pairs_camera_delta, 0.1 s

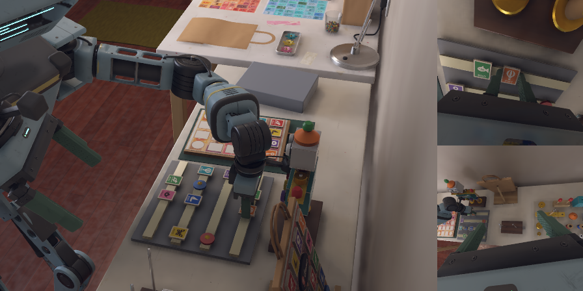R -185 57 735, 66 58 48, -3 66 -75, 110. L 69 146 1296, 0 78 63, -26 61 -75, 33. Base. Camera 951, -1 -78 -62

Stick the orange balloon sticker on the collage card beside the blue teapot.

R: position x=+0 y=+0 z=+0 | L: position x=+0 y=-2 z=-2 grip=-6
